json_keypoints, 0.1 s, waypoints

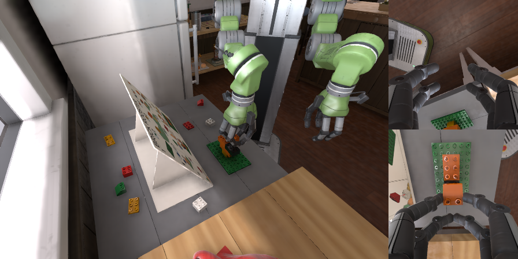R 572 -4 113, 0 0 -100, -76 65 0, 26, tips 18 -21 146, 18 21 146, -18 6 142, -18 -6 142. L 449 234 119, -3 0 -100, 94 35 -3, 46, tips 19 31 147, 18 -31 147, -18 -30 146, -18 31 146. Base. Camera 1030 62 559, -68 -32 -66, -39 92 -5
{"right": {"points": [572.8, -3.3, 232.8, 589.7, -18.7, 112.8, 555.0, 11.3, 112.8], "thumb": [18.3, -20.8, 146.5], "index": [18.4, 21.0, 146.3], "middle": [-18.4, 6.0, 141.9], "ring": [-18.4, -6.4, 141.9]}, "left": {"points": [453.0, 234.0, 238.6, 479.9, 245.5, 117.7, 418.4, 222.4, 119.6], "thumb": [18.6, 30.7, 146.9], "index": [18.4, -31.1, 146.6], "middle": [-18.4, -30.5, 146.3], "ring": [-18.4, 31.1, 146.4]}, "base": [0.0, 0.0, 0.000]}

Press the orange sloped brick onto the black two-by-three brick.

{"right": {"points": [572.4, -4.1, 232.4, 584.0, -14.4, 112.5, 560.7, 6.0, 112.4], "thumb": [18.2, -6.7, 141.4], "index": [17.4, 0.0, 138.3], "middle": [-18.4, 0.8, 139.8], "ring": [-18.4, -1.1, 139.9]}, "left": {"points": [451.3, 233.8, 238.5, 480.1, 245.5, 118.1, 418.6, 222.4, 119.0], "thumb": [18.3, 30.9, 146.3], "index": [18.4, -31.6, 146.6], "middle": [-18.4, -30.8, 146.3], "ring": [-18.4, 31.4, 146.6]}, "base": [-0.1, -0.1, -0.001]}
